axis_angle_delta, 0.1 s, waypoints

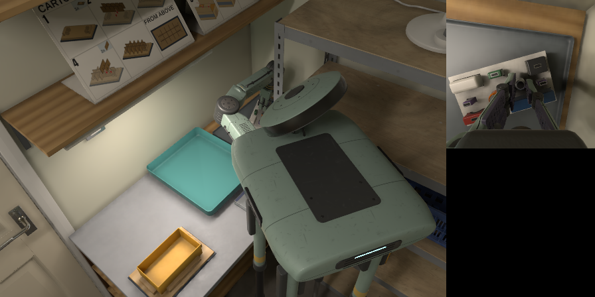R 828 -175 63, 22 12 -97, 60 -80 4, 18. Base. Camera -563 380 1300, 68 -15 -71, -30 -95 -9

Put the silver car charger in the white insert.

position: 0.0 0.0 -0.2; rotation: 0.62 0.66 0.41 0.6; gripper: 2.9
base: 0.0 0.0 0.0
